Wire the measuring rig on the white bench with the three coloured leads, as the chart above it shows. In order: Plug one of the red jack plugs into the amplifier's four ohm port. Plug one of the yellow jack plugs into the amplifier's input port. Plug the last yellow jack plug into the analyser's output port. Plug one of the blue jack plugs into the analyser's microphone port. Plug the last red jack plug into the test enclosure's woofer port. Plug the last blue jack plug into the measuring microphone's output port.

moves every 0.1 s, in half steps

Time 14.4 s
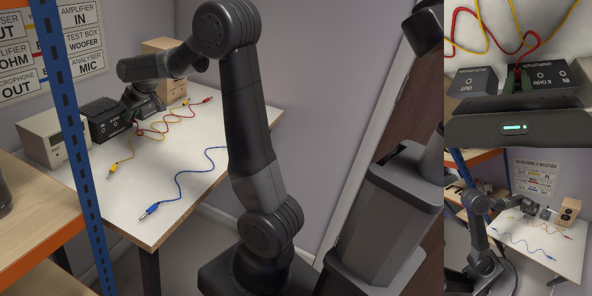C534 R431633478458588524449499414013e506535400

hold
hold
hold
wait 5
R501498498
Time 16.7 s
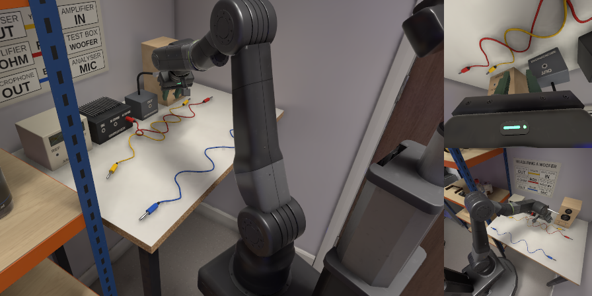C534 R464625510475585546411500453035e513535407

R562522580506536502500
R555528575506536502500
R545532568504532499500
R528530549503522499500
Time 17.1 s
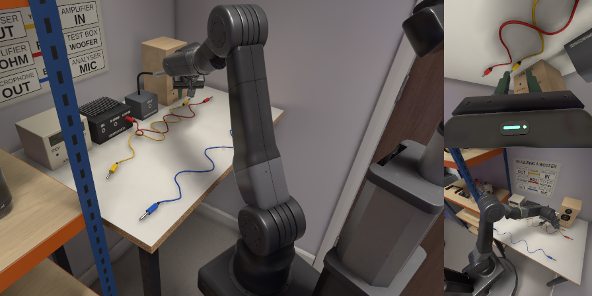C534 R476631527488584553403500478035e511541418

R511522529503514499500
R503510511
hold
R501498498
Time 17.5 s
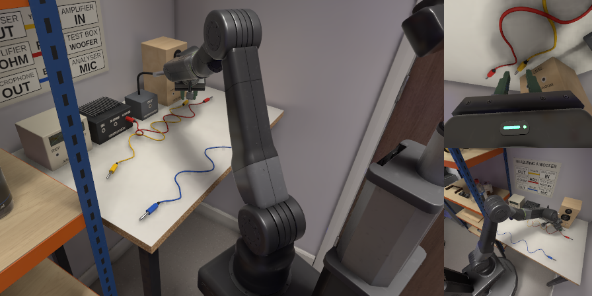C534 R477634531491583555401500484035e509543422

R501498498
hold
hold
R494506504496492501506
R487512513492484499500
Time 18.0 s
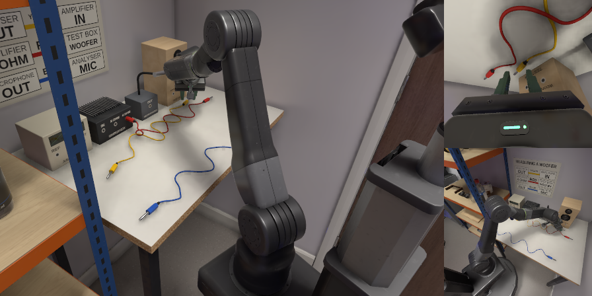C534 R476636532489584553402500480035e509544423

R485520518488480498500
R488524517486478497500
R492524512491484497500
R496522505
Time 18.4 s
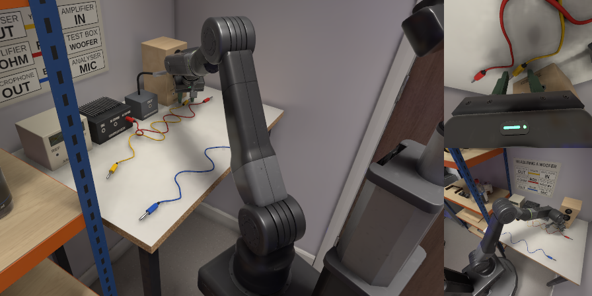C534 R474640536485588544405500468041e508548430

R498514499500498500500
hold
hold
R501498498500500500460
hold
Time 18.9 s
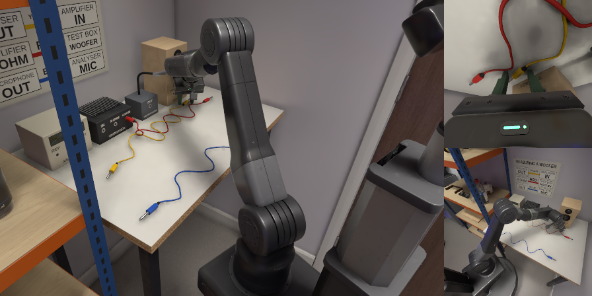C534 R473642536484588544406500467041e507549431

hold
hold
hold
hold
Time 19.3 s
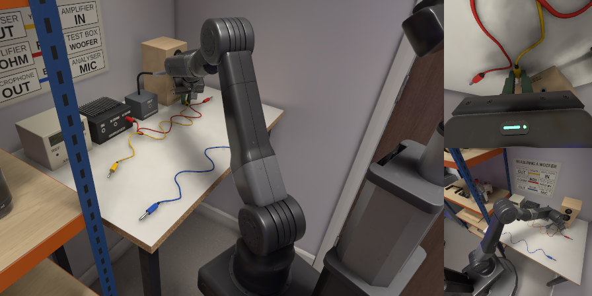C534 R473642536484588544406500467013e507549431

hold
hold
R499472491500496500500
R496446482500492500500
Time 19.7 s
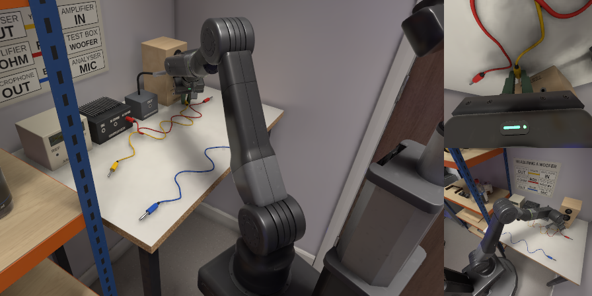C534 R473640536484588544406500466013e508548430

R488426460500488500500
R480424441500484500500
R470428425500480500500
R463440416500480500500
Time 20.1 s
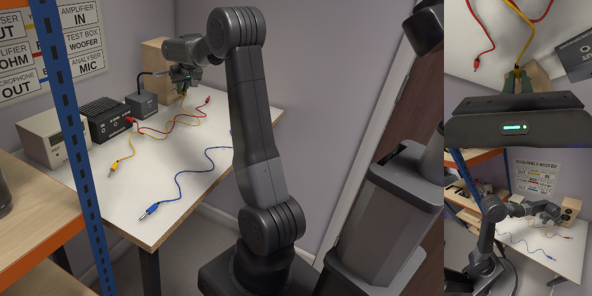C534 R469625524479588542411500455013e511540418

R461454409500480500500
R458462406499480502500
R457470403497480501500
R455478403498480499500
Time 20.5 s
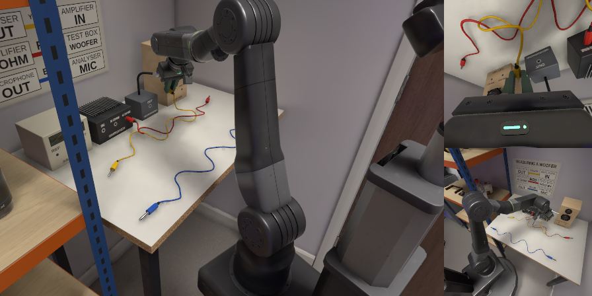C534 R460616504473588538418500442013e515533403

R453486402500480500500
R453492400500480500500
R453498400500480500500
R453506402497480501500
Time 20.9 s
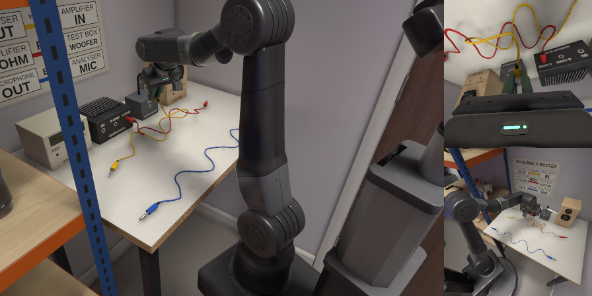C534 R450615482468588535428501431013e519530391

R453514402497480501500
R452520404500480500500
R453530408500480500500
R453540413499480502500
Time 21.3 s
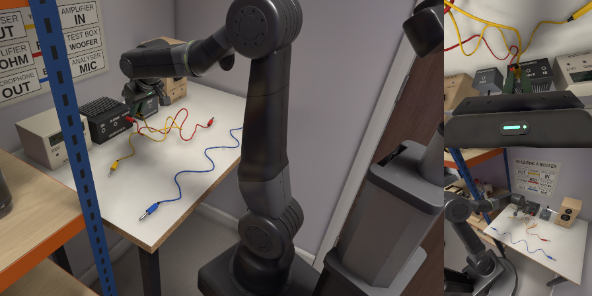C534 R441618464463588530437501422013e520528385

R457552427497482501500
R462556443498484499500
R475548468500488500500
R487530487
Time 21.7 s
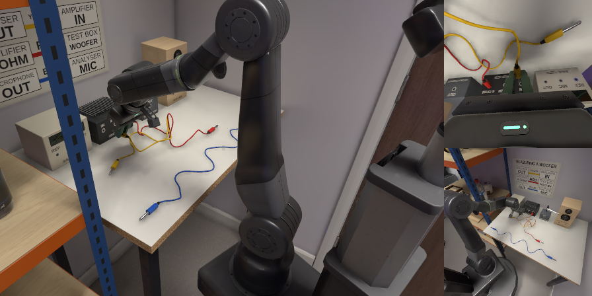C534 R432631449460588524448500414013e516529384

R496514499499498502500
hold
R500498500
hold
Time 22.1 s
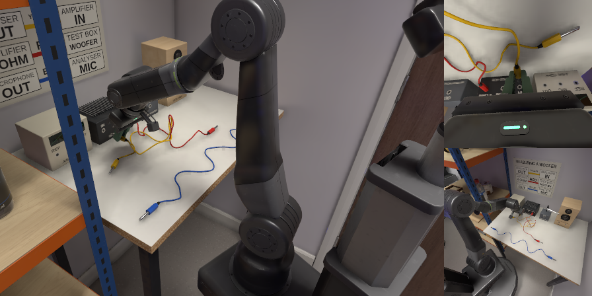C534 R431633449459588524449500414013e514530385

hold
hold
R492498504
R484498509
R481500513
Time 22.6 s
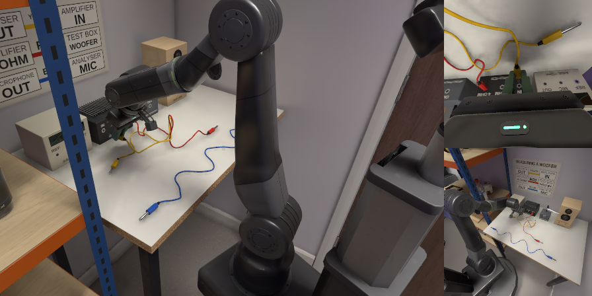C534 R429632450459588524449500414013e513530386

R481500513
R482500511500500500500
R484500509
R487498508
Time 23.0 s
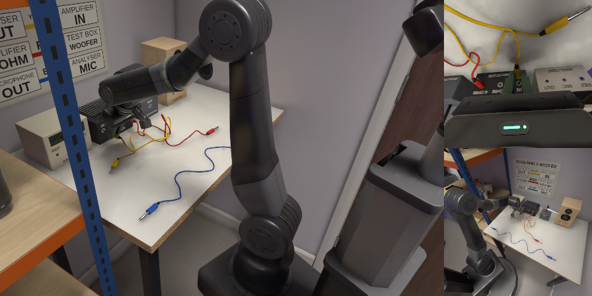C534 R425633452459588524449500414013e509532388

R487498508500500500500
R484498509
R479498512
R479500512
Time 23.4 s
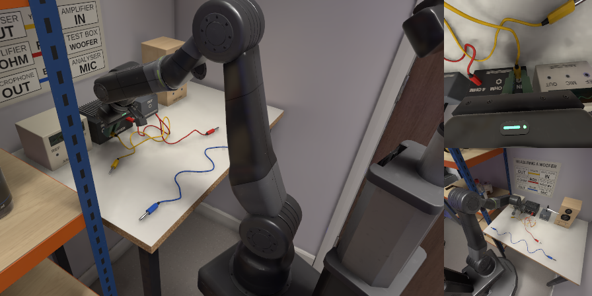C534 R422632454460588524449500414013e506533390

R479500512
R482500511
R477500511
R477500513
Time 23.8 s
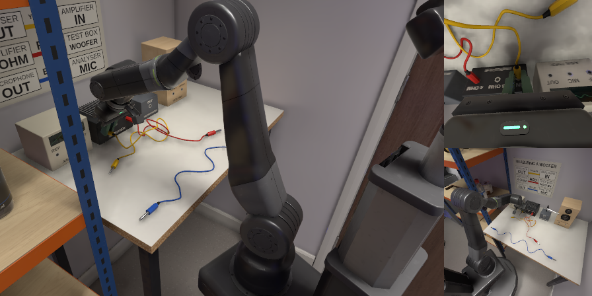C534 R419633456461589523449500414013e503534391

R477498513
hold
hold
hold
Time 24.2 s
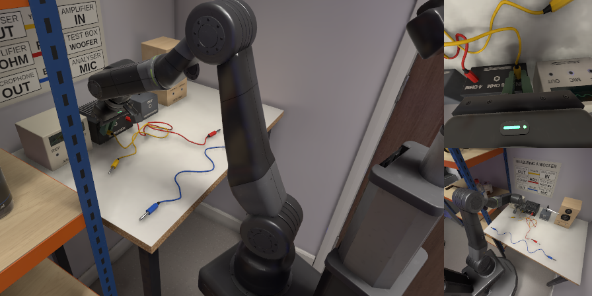C534 R419633456461589523449500414013e503534392

hold
R491498503
R498498499503500505514
R501498498501500503507
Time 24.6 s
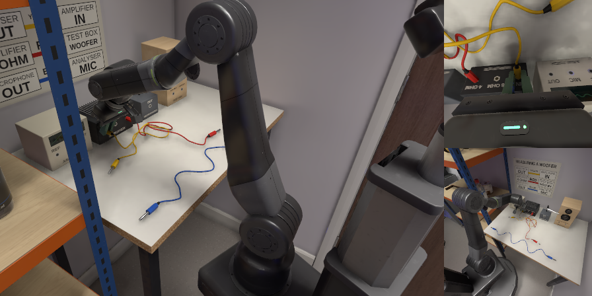C534 R419633456461589523449500414013e503534391

hold
hold
R501500498
R508500496
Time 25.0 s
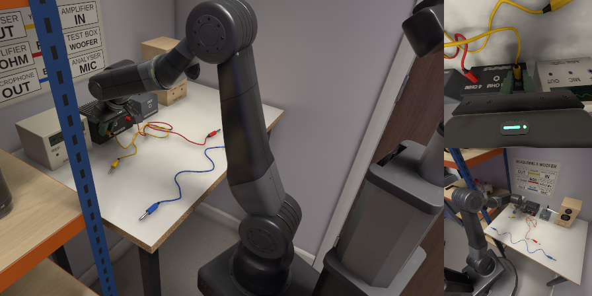C534 R419632456460589523449500414020e503534391

R513500492
R511498493
hold
hold
R503498499500500500481
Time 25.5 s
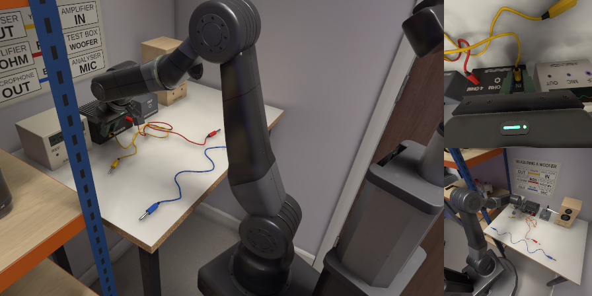C534 R420633455460589523449500414020e505533390

hold
hold
hold
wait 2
R497498501
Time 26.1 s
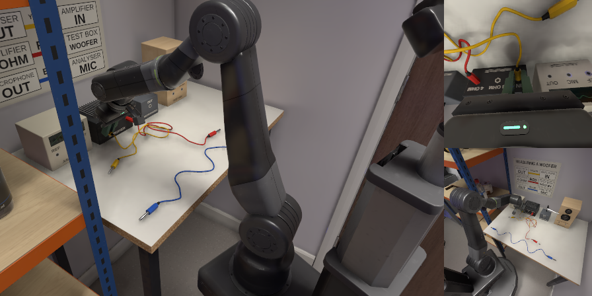C534 R421633455460589523449500414013e505533390

R492498504
R487498508
R484500509
R484500509
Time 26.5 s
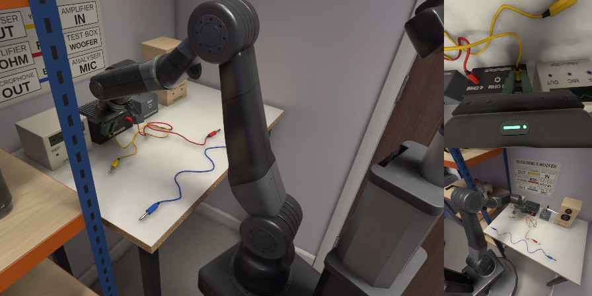C534 R420632455461589523449500414013e504534391

hold
hold
R496500501
R503500497
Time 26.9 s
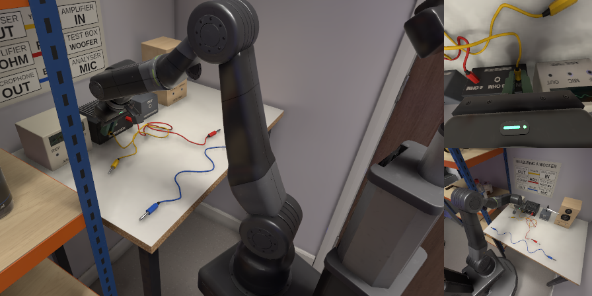C534 R420633456461589523449500414013e504534391

hold
R503498497
hold
hold
R503498497500500500521
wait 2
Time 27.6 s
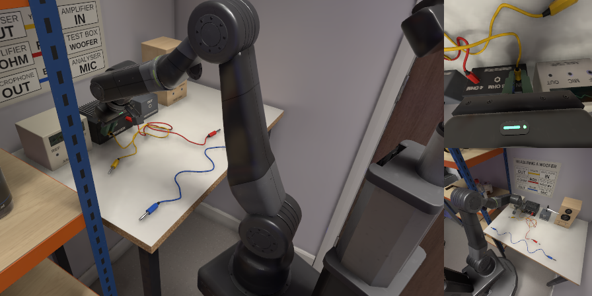C534 R420633455460588524449500414013e504533390

hold
hold
hold
hold
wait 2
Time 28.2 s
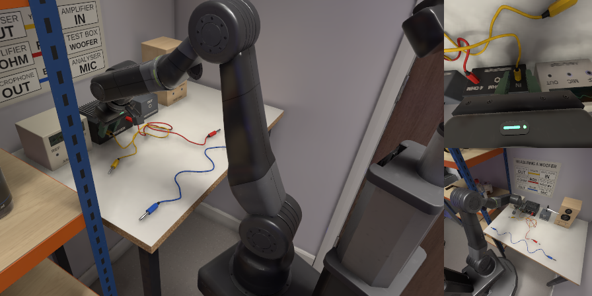C534 R420633455460589524449500414034e505533390

R508484494500494500500
R516472489500488500500
R520472485499476502500
R516482484499466502500
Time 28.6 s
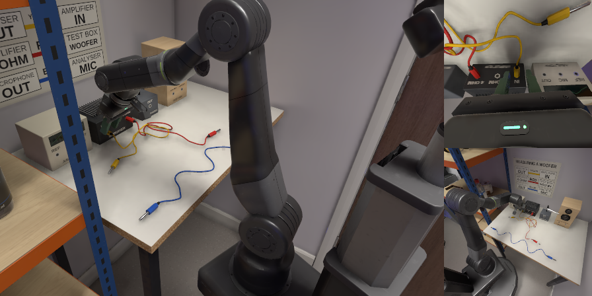C534 R423628453457588518461499408034e509532389

R514488484500462500500
R515490482500462500500
R517494480500462500500
R517496480500462500500
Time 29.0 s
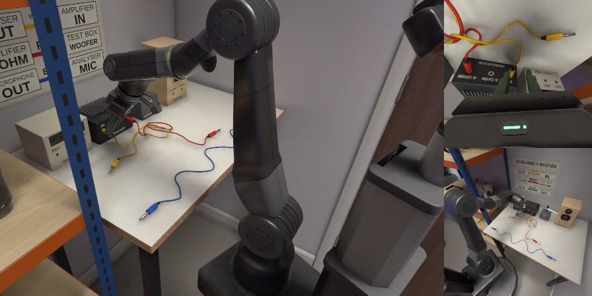C534 R425627450454588507485500401034e512531389

R515498480500462500500
R514498477500462500500
R514500477500462500500
R514502477501462498500
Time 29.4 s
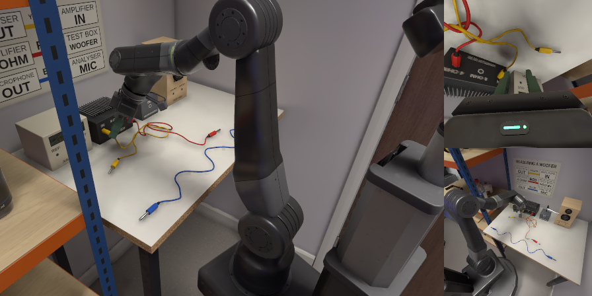C534 R429627444454588492518500402034e513531390

R513504479501462498500
R513504479500462500500
R513504479498462499500
R511506479498462499500
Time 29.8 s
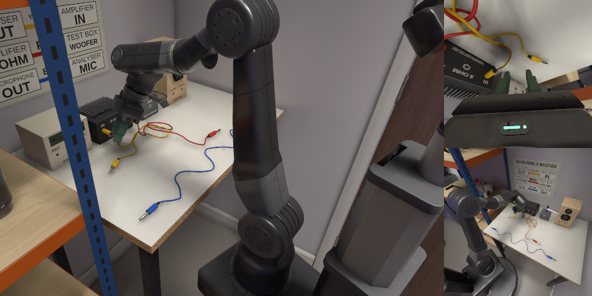C534 R431628440459589479545500411034e512531392

R510508478500462500500
R511508479500462500500
R510508478500462500500
R509510480500462500500
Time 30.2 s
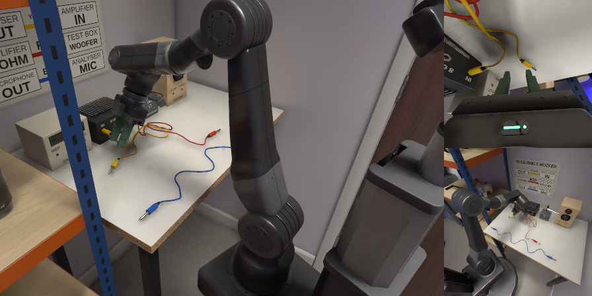C534 R433630436466589468569500427034e510532394

R507510479500462500500
R505512479500464500500
R503514480500464500500
R499514483500466500500
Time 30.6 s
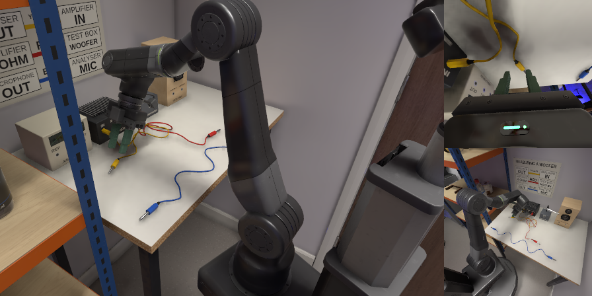C534 R434632432475589461584500446034e505534396

R499510485500474500500
R500508487500484500500
R500504494
hold
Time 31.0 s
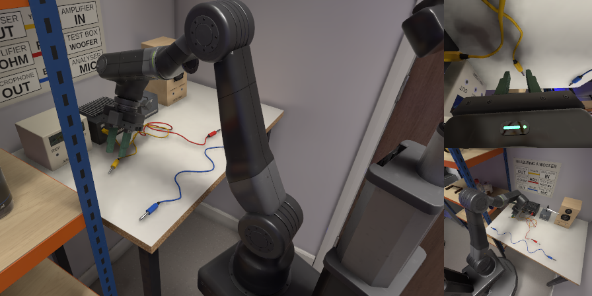C534 R434635430481589458591500458034e503535397

hold
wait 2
R499516491500506500500
R496532482500512500500
R495534484500510500500
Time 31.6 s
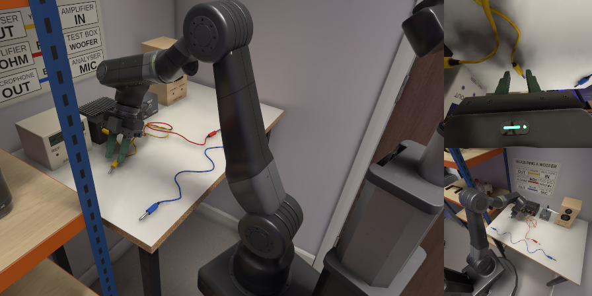C534 R433639427478589459588500453034e502536397

R498526493500506500500
R501516498
hold
hold
R503498499500500500467
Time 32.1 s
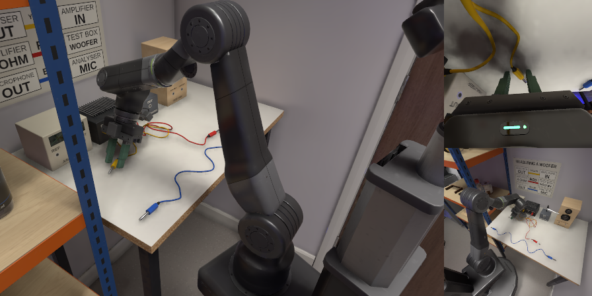C534 R432642427478589459588500452034e501536397

hold
hold
hold
hold
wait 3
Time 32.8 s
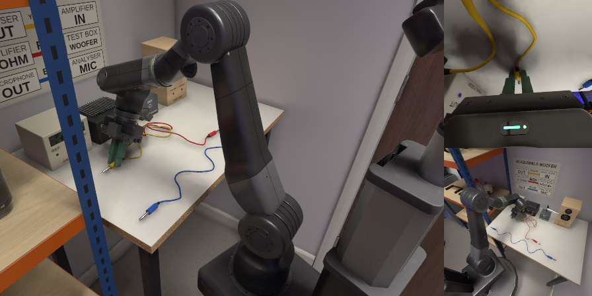C534 R433642427478589459588500452013e501536397

R503488499500506500500
R503478499500514500500
R505476497499524502500
R503480497499532502500
